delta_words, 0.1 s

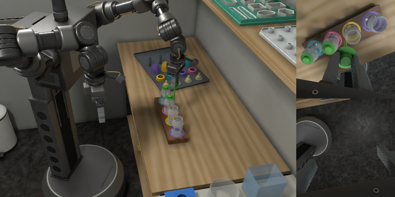R -172 677 825, 0 100 1, 25 1 -97, 110. L 135 798 1171, 0 100 1, -48 0 -88, 22. Base. Camera 1855, 0 61 80, 100 -1 0

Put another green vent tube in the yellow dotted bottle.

R up 1 away 2 tipaway 0 L up 1 away 3 tipaway 0 close 4 B504500474
